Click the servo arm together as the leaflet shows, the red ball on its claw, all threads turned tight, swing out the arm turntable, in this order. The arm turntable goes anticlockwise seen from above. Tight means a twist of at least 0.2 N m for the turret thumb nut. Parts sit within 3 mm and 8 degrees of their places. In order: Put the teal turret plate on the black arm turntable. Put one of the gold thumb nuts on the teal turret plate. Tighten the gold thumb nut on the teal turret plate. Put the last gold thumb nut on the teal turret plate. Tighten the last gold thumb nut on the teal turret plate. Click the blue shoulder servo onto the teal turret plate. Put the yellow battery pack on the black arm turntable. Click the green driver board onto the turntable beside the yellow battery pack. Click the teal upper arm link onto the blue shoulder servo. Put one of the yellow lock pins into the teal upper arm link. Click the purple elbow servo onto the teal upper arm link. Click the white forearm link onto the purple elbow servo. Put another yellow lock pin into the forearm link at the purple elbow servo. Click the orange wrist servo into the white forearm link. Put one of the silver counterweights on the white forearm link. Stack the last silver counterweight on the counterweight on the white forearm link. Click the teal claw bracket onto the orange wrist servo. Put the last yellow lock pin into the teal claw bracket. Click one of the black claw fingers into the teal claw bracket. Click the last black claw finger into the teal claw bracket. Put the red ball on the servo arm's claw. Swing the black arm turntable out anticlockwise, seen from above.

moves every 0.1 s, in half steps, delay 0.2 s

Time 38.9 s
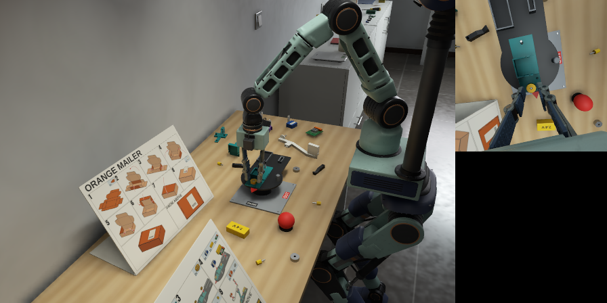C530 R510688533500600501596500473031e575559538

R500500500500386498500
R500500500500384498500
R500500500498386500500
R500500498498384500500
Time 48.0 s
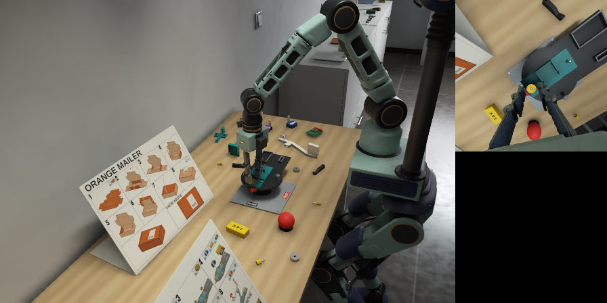C530 R510688534500600500565500576032e574559543

R500500500498384498500
R500500500500386498500
R500500500500386500500
R502500500500384500500
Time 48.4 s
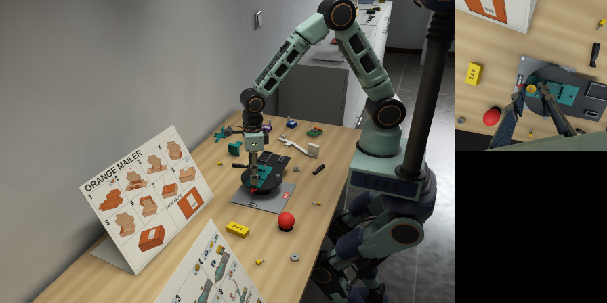C530 R510688533500600500482500598032e573559549

R502500500500384498500
R500502500500384498500
R498502500498384500500
R500500500498386500500
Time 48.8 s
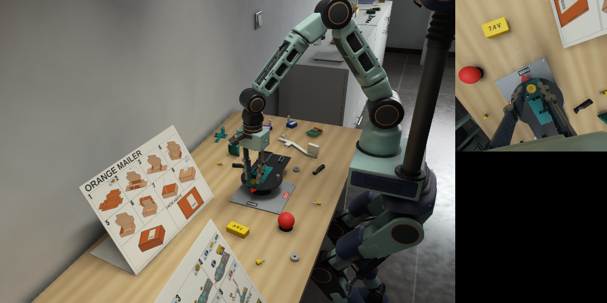C530 R510688533500600501413500550032e572560556

R502500500500384500500
R500500500500384498500
R500500500500384498500
R500500500498384500500
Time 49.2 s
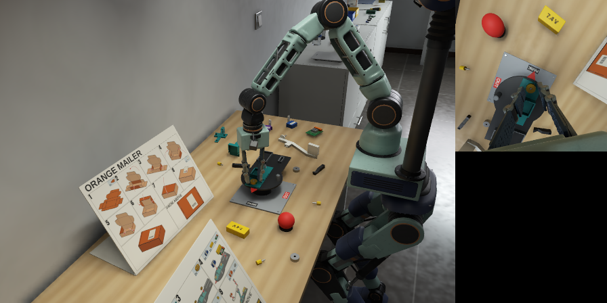C530 R510688533499600500406500465032e571562563

R500502500498386500500
R500506500500384500500
R500512500500386500500
R500514500500390498500
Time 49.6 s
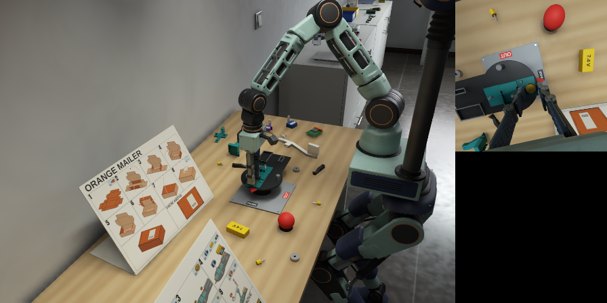C530 R510688533500600500468500405032e569566572

R500514502500402498500
R500510500498430500468e489528536
R500504500500468500500e493518523
hold
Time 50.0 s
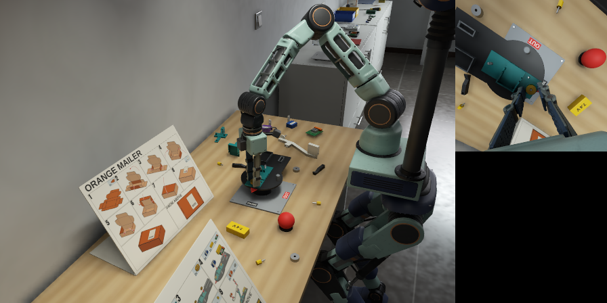C530 R510691534500600501547500412032e566572580

hold
hold
hold
hold
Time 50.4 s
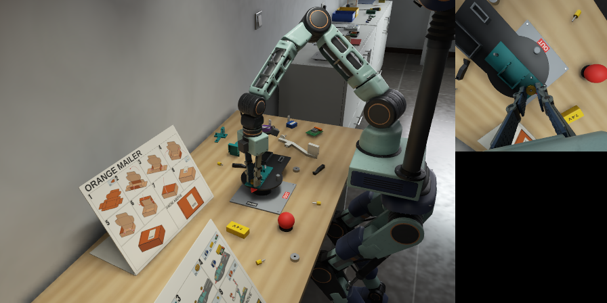C530 R510692534500600501559501420023e565575583

hold
R500500500500536500500
R500500500500574500500
R500500500500598502500
R500500500500610502500
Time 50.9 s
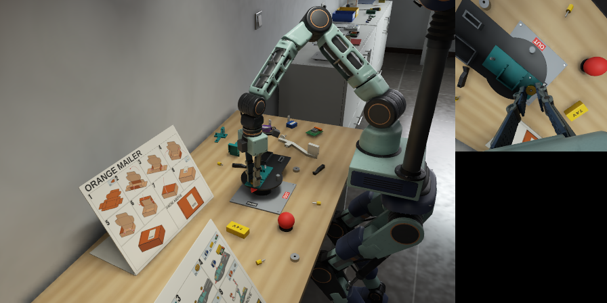C530 R510692534500600500543500410023e565574582

R500500500502612500500
R500500498502612500500
R500500498502614502500
R500500498502614502500
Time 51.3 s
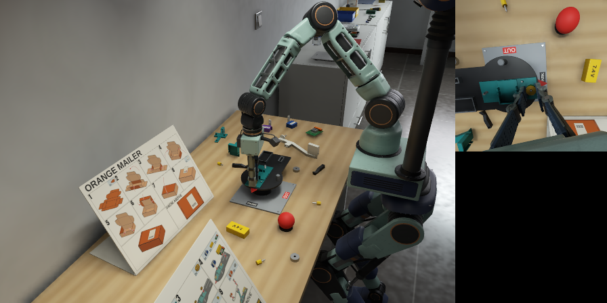C530 R510692534500600500464500407023e567568574

R500500498502614500500
R500500498500614500500
R500500498500614500500
R500500498502614500500
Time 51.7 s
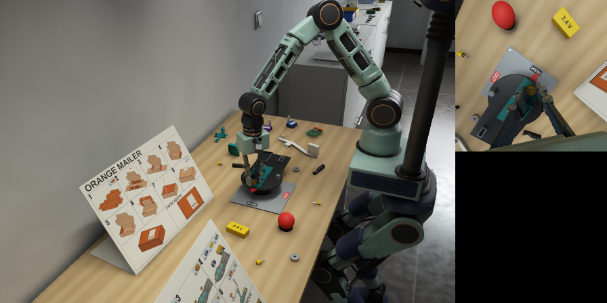C530 R510692534500600500406500467023e569564565

R500500498502614500500
R500500498502614502500
R498500498500614502500
R498500498500614502500
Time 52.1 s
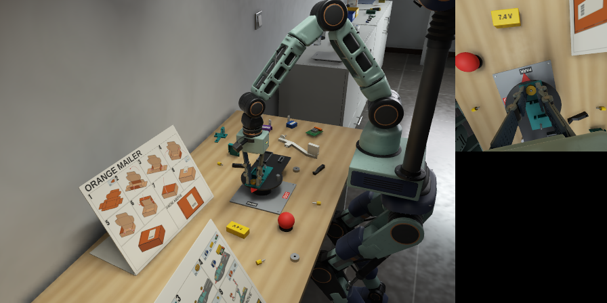C530 R510692534500600500414500550023e570562557

R498500498502614502500
R498500498502614502500
R498500500502614502500
R498500500500614502500
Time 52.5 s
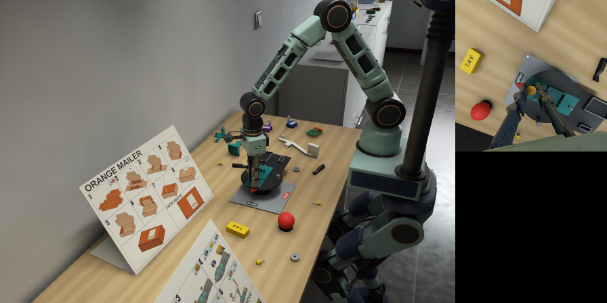C530 R511692534500600500482500598023e571561550

R498500500500612500500
R498498500502614500500
R498498500502614502500
R498498500502614502500
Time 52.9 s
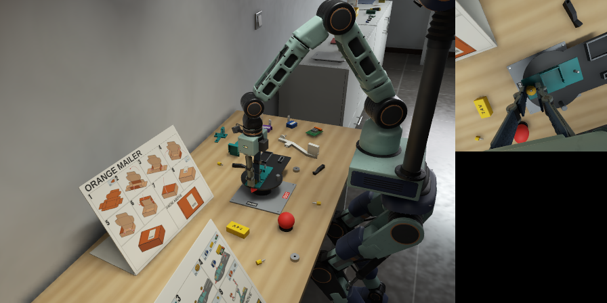C530 R511692533500600500563500577023e572560543

R498498500502614502500
R498498500500614502500
R498498498500604502500
R498498498500594500500
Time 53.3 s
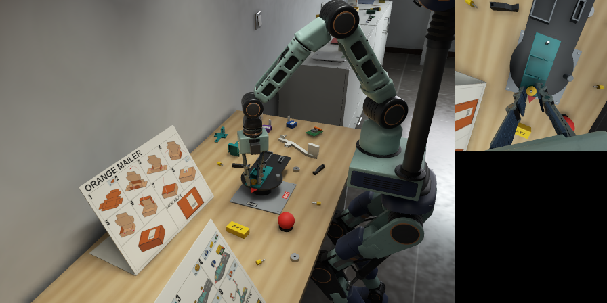C530 R511692534500600500600500503024e573560537

R498498500500594500500
R498498502500594502500
R500498500502580502500
R498498500502560500500
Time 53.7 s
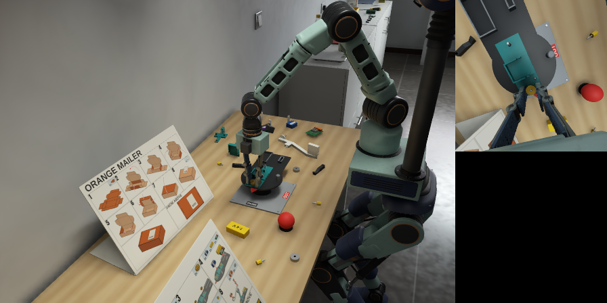C530 R510692533500600500577500436024e573561531

R500498502500534500500
R502498502500514500500
R502498502500506500500
hold
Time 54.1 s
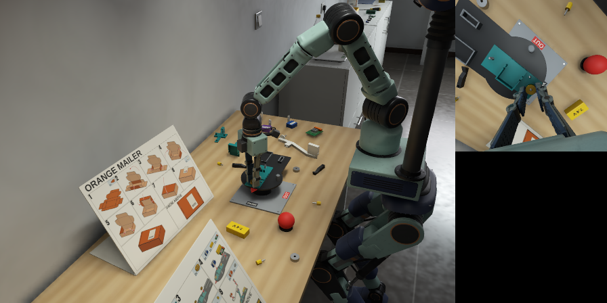C530 R510692533500600500548500412023e573562527

hold
R502498502502500500510
R502498502502500500509
hold
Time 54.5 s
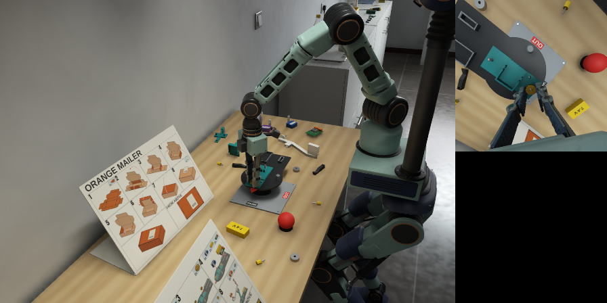C530 R510692533500600500547500412023e573562527

R500500500
hold
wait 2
R500500498500494500500
R500494500500464500500
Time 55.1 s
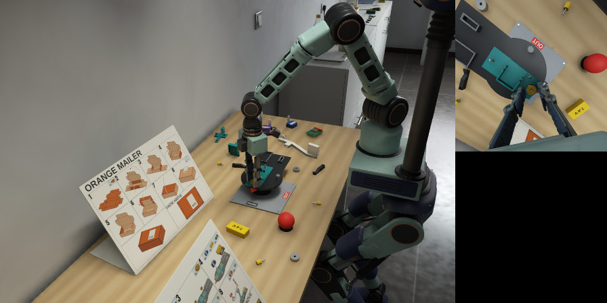C530 R510692534500600501547501412032e574562527

R500488500500428500500
R500486500498402498500
R500486500500388498500
R500490500500382500500
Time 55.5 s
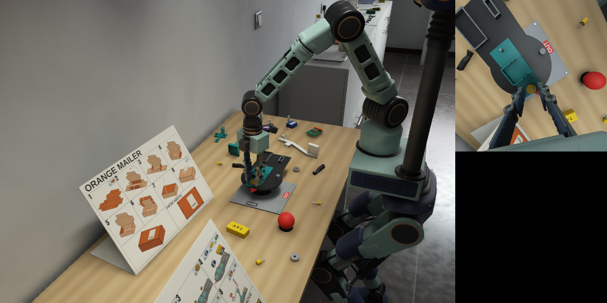C530 R510690533500600501576501435032e574561529

R500498500498384500500
R500508500498384498500
R500514500500386498500
R500516500500394500500
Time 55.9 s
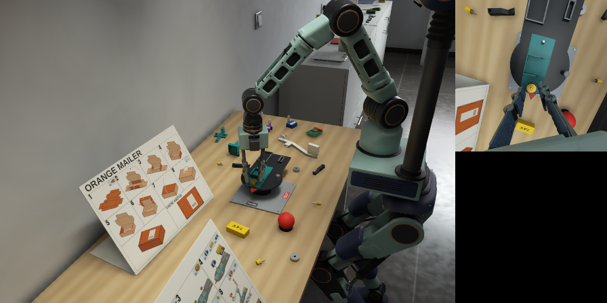C530 R510689534499600500599500517032e575559536

R500514500500410500468
R500506500500448500500
hold
hold
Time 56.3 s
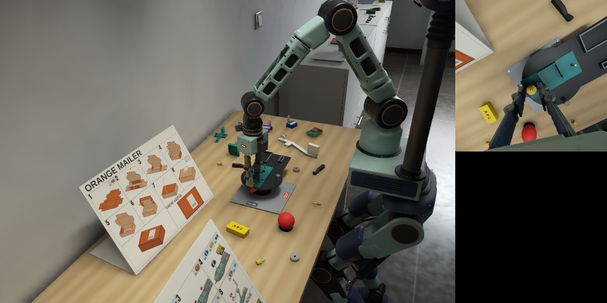C530 R510692533500600501562500578027e572560541

hold
hold
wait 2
R500500498500524500500
R500500498500548500500
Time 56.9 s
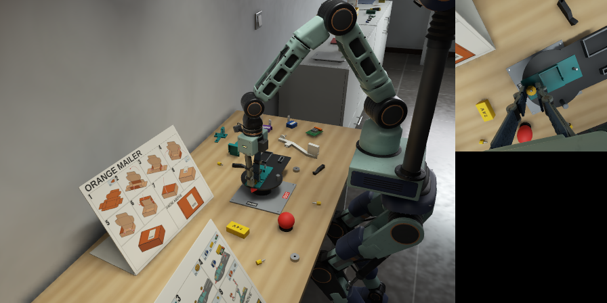C530 R510692534500600501560500580023e572560542

R498500500500564500500
R498500500500572500500
R498498500500568502500
R500498498500562502500
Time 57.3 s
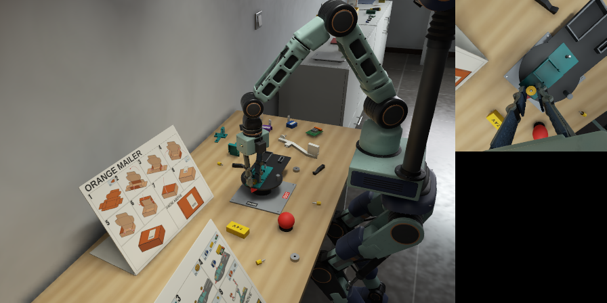C530 R510692534500600500584499554024e572560540

R498498498500574502500
R498498498500588500500
R498498500500580502500
R498498500500560502500
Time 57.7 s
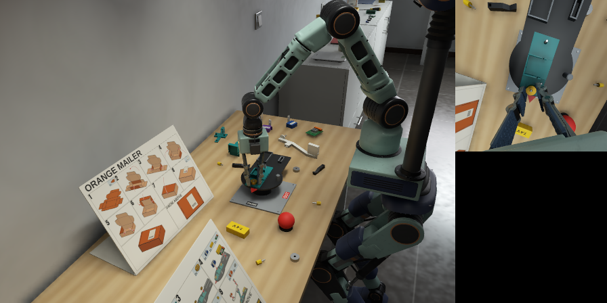C530 R511692533500600500600500503024e573560536

R498498500500536500500
R498498502500516500500
hold
R498498502502504502500
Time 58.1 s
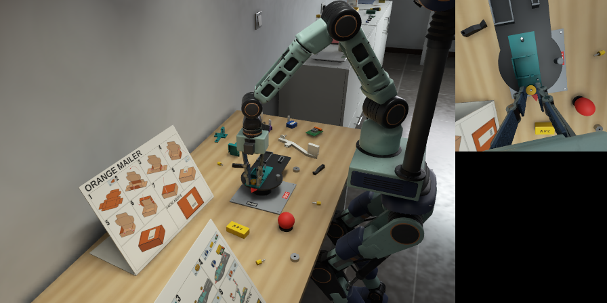C530 R510692533500600500594500466024e573561532

hold
hold
R498498502500500500510
R498498502500500500508
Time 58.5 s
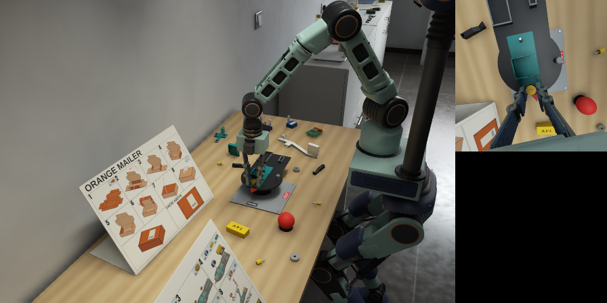C530 R510692533500600500593500464023e573561532

hold
hold
R502500500
hold
hold
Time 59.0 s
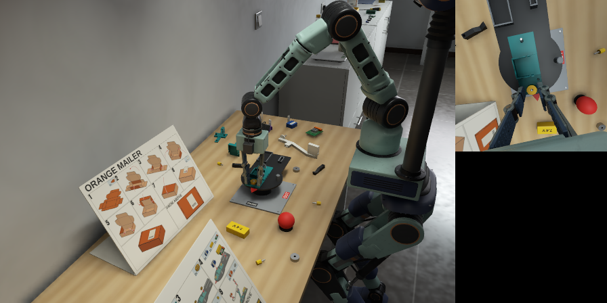C530 R510692533500600500593500464032e573561532

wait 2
R500500500500494500500
R500496500500466500500
R500490500500432500500
R500486500500406500500
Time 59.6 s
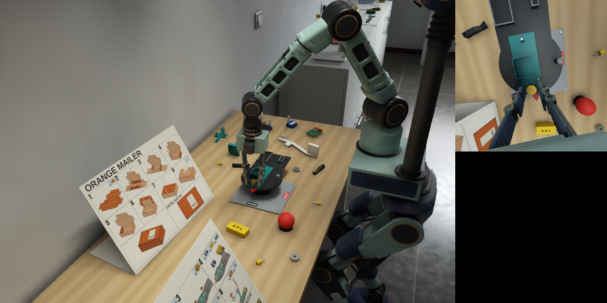C530 R510692533500600501595500469032e573561532

R500486500498394498500
R500490500500388498500
R500496500500388498500
R502498500500388498500
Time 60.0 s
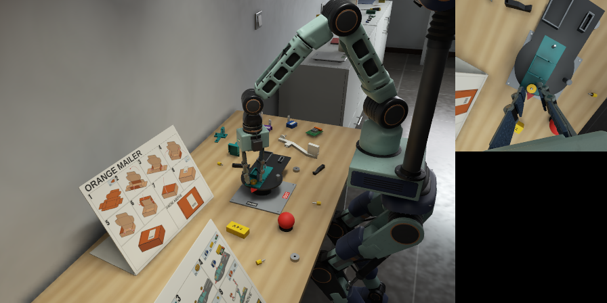C530 R510689534500600500592500539032e574559537

R500500500498388500500
R500500500498390500500
R500500500500390498500
R500500500500390498500
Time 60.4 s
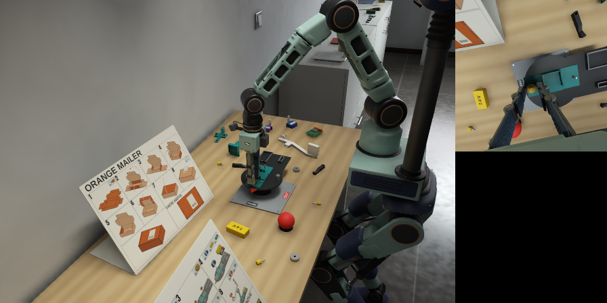C530 R510688533499600500531500595032e574559543

R500502500500386500500
R500502500500388500500
R500500500500390498500
R500500500498388498500
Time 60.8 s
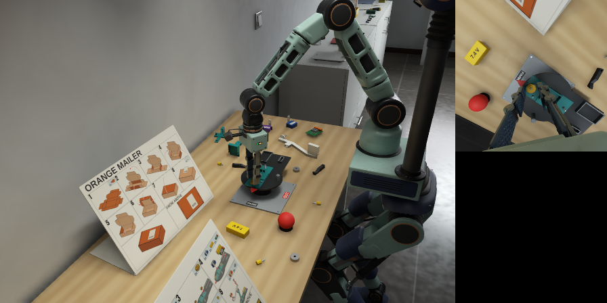C530 R510689534500600501450499586032e573559549

R500500500498388500500
R500500500500388500500
R500502500500390500500
R500508500500388498500
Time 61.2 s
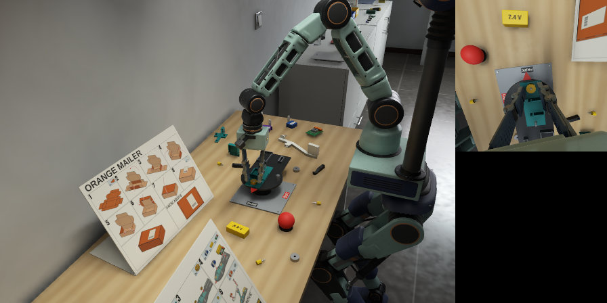C530 R510688533499600500402499519032e572560556

R500514500500390498500
R500516500498400500500
R500512500498416500468
R500506500500450500500
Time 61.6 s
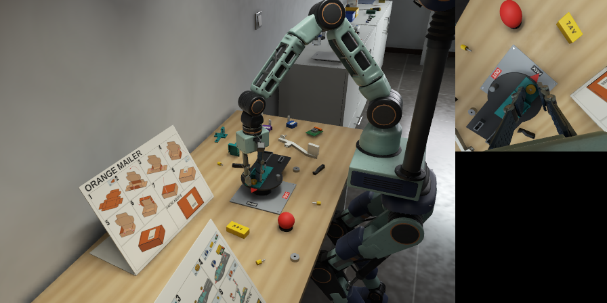C530 R510691533500600501419500441032e570563563

hold
hold
hold
hold
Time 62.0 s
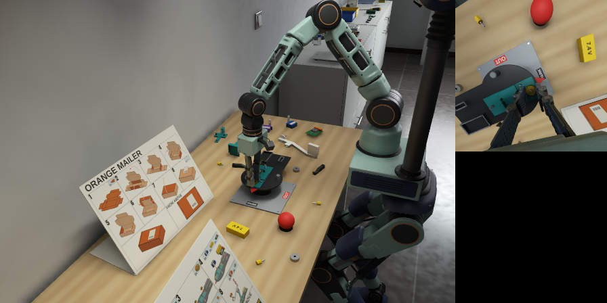C530 R510692534500600501441501419023e568565567

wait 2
R500500498500536500500
R500500498500572500500
R500500498500596502500
R500500500500608502500
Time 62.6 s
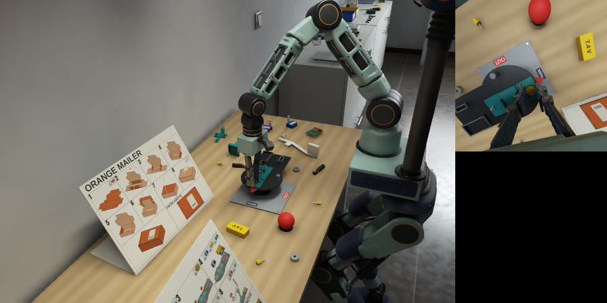C530 R510692534500600501434501425024e568565566

R500498500500612500500
R500498500500612500500
R498498500502612500500
R500498498502610500500
